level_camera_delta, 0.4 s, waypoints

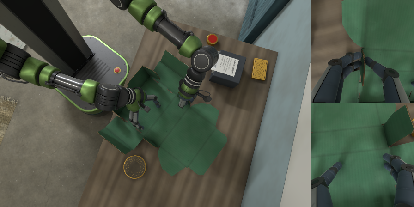R -34 908 141, 39 84 -38, -65 -5 -76, 98, tips 0 -58 145, 12 56 147, -12 59 145. L 123 883 199, 7 99 -14, -63 -7 -78, 4, tips 0 13 145, 12 -9 147, -12 -8 147. Base. Camera 929, -1 98 21, 100 1 0

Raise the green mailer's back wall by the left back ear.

R498513500500500502499t500500500i500500500m500498501 L495496504499500498496t500489495i500510497m500510496 B500500500
